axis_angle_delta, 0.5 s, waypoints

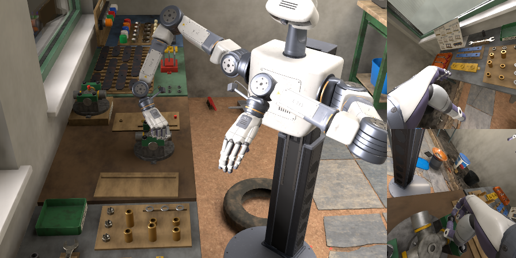R 281 -439 98, 1 0 -100, 10 100 0, 7, tips 19 31 106, 18 63 108, 7 44 74, -10 40 66, -21 39 60. L 475 74 350, 0 0 -100, -100 0 0, 96, tips 15 12 123, 21 -106 124, 4 -106 125, -13 -107 122, -28 -104 102. Base. Camera 1338 660 1085, -64 -56 -52, -66 75 1

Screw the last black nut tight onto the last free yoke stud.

right position: 0.2 0.1 -0.1; rotation: -0.03 0.13 -0.99 0.5; gripper: 0.5; thumb: -0.1 0.0 0.0; index: 0.1 -0.5 0.0; middle: 0.0 0.0 0.0; ring: 0.0 0.0 0.0; little: 0.0 0.0 0.0
left position: 0.1 0.0 0.0
